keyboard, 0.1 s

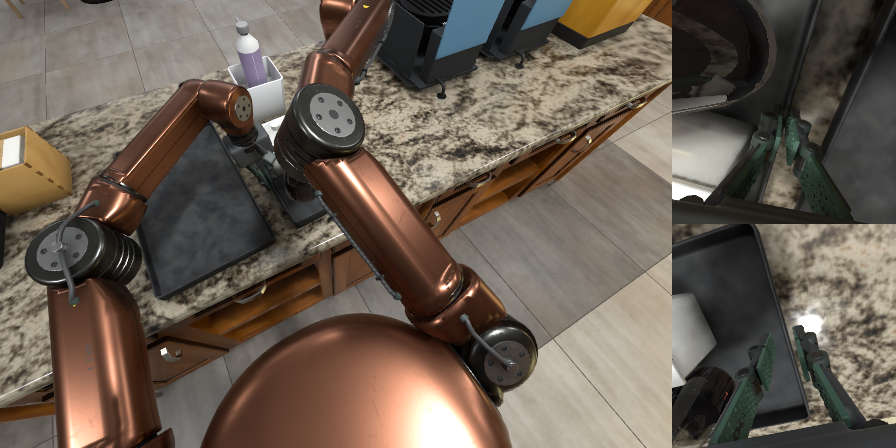R 9 531 638, 0 100 0, 85 0 52, 26. L -189 612 469, 8 100 5, -85 9 -52, 6. Camera 642, 0 88 48, 100 0 0

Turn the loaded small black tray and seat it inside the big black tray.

R> f11 L> x6
